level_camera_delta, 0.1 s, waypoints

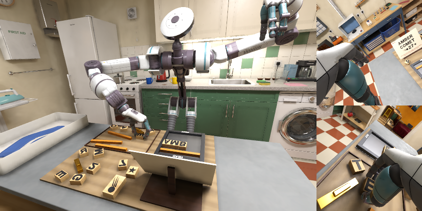R -127 431 774, 3 100 0, 96 -3 -29, 42, tips 21 27 153, 30 89 155, 6 89 154. L 445 -59 646, 0 100 0, 31 0 95, 119, tips 21 14 152, 30 -130 154, 6 -130 154. Base. Camera 1288, -2 32 95, 100 5 0

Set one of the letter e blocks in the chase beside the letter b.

R500501500500501500484t501516497i500491498m500495499 L500501500500500500500 B500500500
